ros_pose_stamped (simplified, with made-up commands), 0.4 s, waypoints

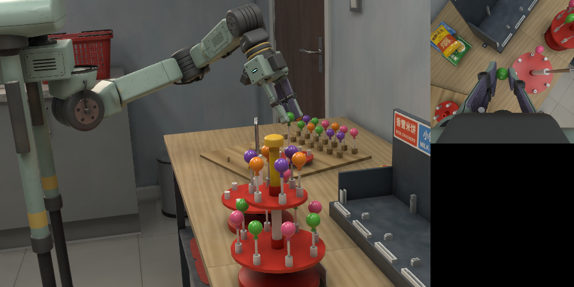R 722 -281 230, 29 -40 -87, -81 -58 0, 22. Base. Camera 358 -1520 544, 14 95 -28, 98 -17 -6
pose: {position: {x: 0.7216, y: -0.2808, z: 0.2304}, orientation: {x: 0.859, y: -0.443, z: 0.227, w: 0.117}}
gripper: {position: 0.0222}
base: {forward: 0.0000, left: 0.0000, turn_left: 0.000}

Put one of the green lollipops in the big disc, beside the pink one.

pose: {position: {x: 0.6993, y: -0.3595, z: 0.1981}, orientation: {x: 0.819, y: -0.513, z: 0.219, w: 0.136}}
gripper: {position: 0.0184}
base: {forward: -0.0004, left: 0.0000, turn_left: 0.000}
